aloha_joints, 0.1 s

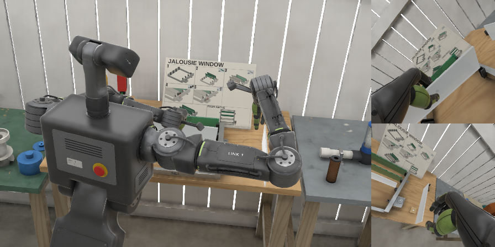R joints 115 88 -92 118 83 -77 31, 418 -393 301, 1 1 -100, 100 0 1, 25, tips 15 27 125, 21 67 125, 4 67 126, -12 67 122, -27 70 109. L joints 75 -2 -92 96 17 -110 93, 489 -75 154, 35 18 -92, -92 -11 -37, 1, tips 16 -37 124, 22 -53 126, 5 -52 124, -12 -49 122, -27 -50 110. Torso joints 444. Base. Camera -968 -630 1134, 80 29 -52, 36 -93 3
[1.306, -0.040, -1.599, 1.677, 0.301, -1.915, 1.622, 0.01, 0.016, -0.037, 0.124, 0.022, -0.053, 0.126, 0.005, -0.052, 0.124, -0.012, -0.049, 0.122, -0.027, -0.050, 0.110, 2.000, 1.542, -1.605, 2.063, 1.442, -1.343, 0.542, 0.26, 0.015, 0.027, 0.125, 0.021, 0.067, 0.125, 0.004, 0.067, 0.126, -0.012, 0.067, 0.122, -0.027, 0.070, 0.109, 0.444, 0.000, 0.000, 0.000]

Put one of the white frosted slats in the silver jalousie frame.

[1.299, -0.035, -1.607, 1.683, 0.294, -1.900, 1.619, 0.00, 0.016, -0.057, 0.116, 0.020, -0.039, 0.120, 0.004, -0.049, 0.123, -0.011, -0.044, 0.119, -0.027, -0.049, 0.109, 2.000, 1.543, -1.605, 2.063, 1.442, -1.344, 0.542, 0.26, 0.015, 0.027, 0.125, 0.021, 0.067, 0.126, 0.004, 0.067, 0.126, -0.012, 0.067, 0.122, -0.027, 0.070, 0.109, 0.444, 0.000, 0.000, 0.000]
